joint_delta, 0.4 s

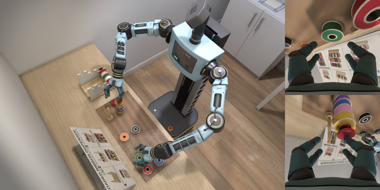R joints 74 45 -75 103 65 -58 -64, 584 -91 205, 52 38 -77, -55 83 3, 56, tips 19 -36 131, 19 35 131, -19 36 131, -19 -36 131. L joints 76 49 -99 65 -61 35 45, 649 275 71, 48 -43 -76, 68 74 0, 73, tips 19 45 131, 19 -45 132, -19 -43 131, -19 44 131. Torso joints 694. Base. Camera 860 524 1333, -33 -40 -86, -81 59 4

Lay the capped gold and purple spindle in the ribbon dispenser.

R496495490496480502502485t500500500i500496501m500500500r500500500 L499496501494502502498499t500500500i500500500m500500500r500500500 B500500500
